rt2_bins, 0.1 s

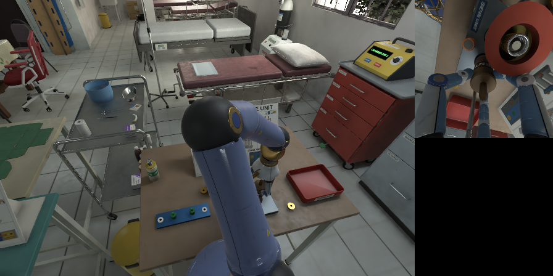R 375 -157 119, 0 1 -100, 99 -10 0, 40, tips 0 -29 146, 24 14 146, -24 14 146. Base. Camera 21 133 760, 71 -16 -69, -23 -97 0

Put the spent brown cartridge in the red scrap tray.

0 128 128 128 128 128 128 209 128 128 128 128 128 128 128 128 128 128 128 128
